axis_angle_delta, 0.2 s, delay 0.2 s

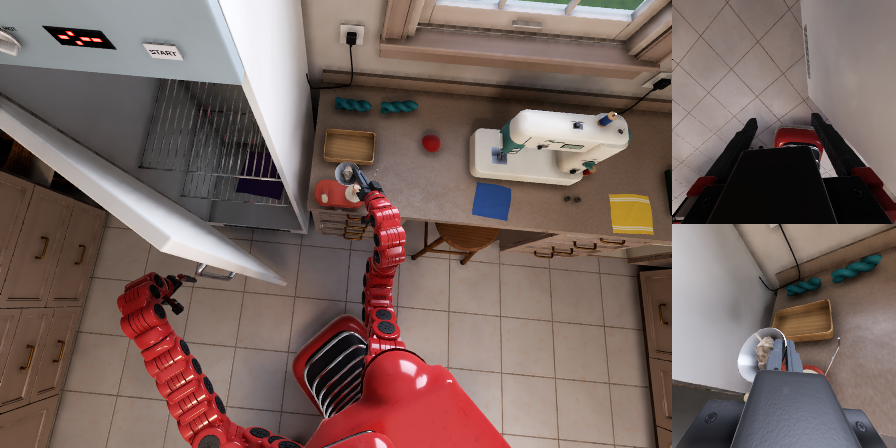R 620 -519 942, 80 -30 -51, -56 -67 -48, 5. L 696 189 867, 0 0 -100, 19 -98 0, 80. Camera 351 -179 2010, 17 -15 -97, -64 -77 1

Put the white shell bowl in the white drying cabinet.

right position: 3.1 11.1 -1.9; rotation: 0.04 -0.01 1.00 12.6; gripper: 0.0
left position: 0.0 0.0 0.0
